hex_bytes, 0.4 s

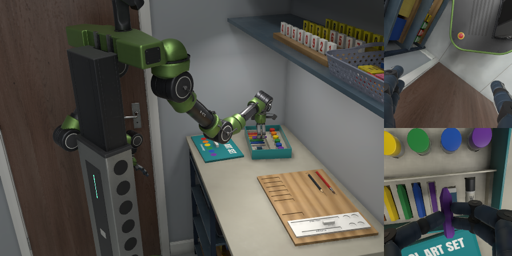R 313 930 1920, -1 100 -8, 1 -8 -100, 7, tips 0 -12 128, 12 12 130, -12 12 131. L -344 1089 1799, 16 98 14, -75 21 -63, 126, tips 0 75 145, 12 -74 147, -12 -74 147. Base. Camera 1857, -2 41 91, 100 4 0

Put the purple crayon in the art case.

7FE796832800800800FFF8008087F3800805815800800800800800800800800800000800800800800800800800800800800800800
